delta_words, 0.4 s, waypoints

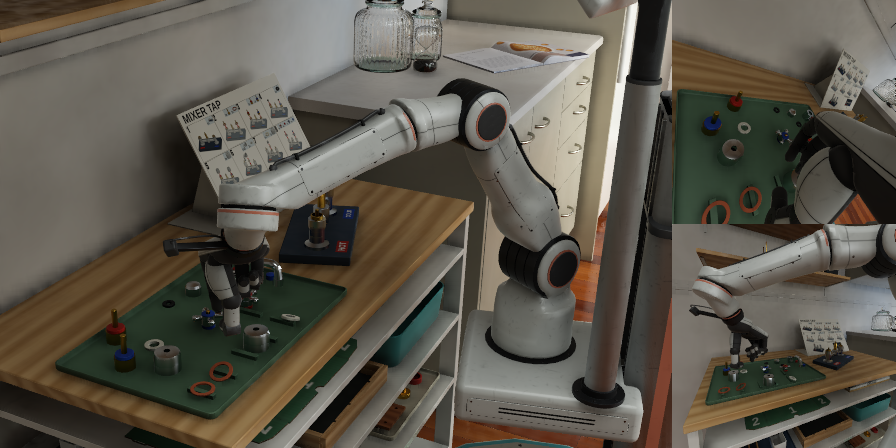R -177 766 1354, 1 100 1, -31 -1 95, 27, tips 23 33 155, 23 100 157, 9 61 105, -14 57 94, -30 55 85. Base. Camera 857, 1 40 92, 100 -1 0

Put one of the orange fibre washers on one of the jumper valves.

R left 26 down 43 near 75 tipaway 0 close 1t500500500i500500500m500500500r500500499l500500500 B500500500
